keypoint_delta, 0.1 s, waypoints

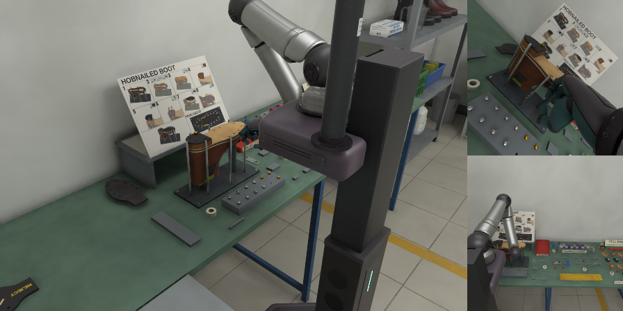R 60 659 1222, -23 97 11, -86 -25 44, 9, tips 18 30 106, 18 64 108, 7 44 74, -10 40 66, -22 40 58. Base. Camera 846, 0 49 87, 100 0 0

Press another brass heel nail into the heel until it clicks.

R548570524521501489532509492t500500500i500499500m500500500r500500499l500499501 B500500500
